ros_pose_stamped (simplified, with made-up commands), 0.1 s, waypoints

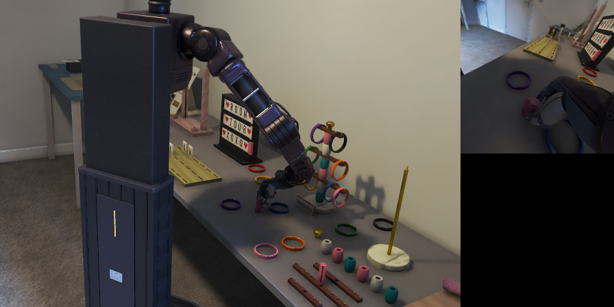R 254 -291 19, -34 24 -91, 58 82 0, 10, tips 13 24 104, 13 55 106, 5 37 62, -8 34 55, -18 32 50. Base. Camera -1134 -794 738, 85 39 -35, 44 -90 6
pose: {position: {x: 0.2537, y: -0.2912, z: 0.0193}, orientation: {x: -0.296, y: -0.931, z: -0.064, w: 0.203}}
gripper: {position: 0.0096}
thumb: {thumb_x: 0.0130, thumb_y: 0.0236, thumb_z: 0.1045}
index: {index_x: 0.0129, index_y: 0.0547, index_z: 0.1058}
middle: {middle_x: 0.0052, middle_y: 0.0368, middle_z: 0.0620}
ring: {ring_x: -0.0084, ring_y: 0.0338, ring_z: 0.0553}
little: {little_x: -0.0175, little_y: 0.0323, little_z: 0.0495}
base: {forward: 0.0000, left: 0.0000, turn_left: 0.000}

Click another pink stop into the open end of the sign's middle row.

pose: {position: {x: 0.2543, y: -0.2914, z: 0.0195}, orientation: {x: -0.296, y: -0.931, z: -0.063, w: 0.204}}
gripper: {position: 0.0051}
thumb: {thumb_x: 0.0129, thumb_y: 0.0264, thumb_z: 0.1044}
index: {index_x: 0.0130, index_y: 0.0514, index_z: 0.1056}
middle: {middle_x: 0.0051, middle_y: 0.0369, middle_z: 0.0621}
ring: {ring_x: -0.0085, ring_y: 0.0339, ring_z: 0.0549}
little: {little_x: -0.0180, little_y: 0.0322, little_z: 0.0488}
base: {forward: 0.0002, left: 0.0004, turn_left: 0.000}
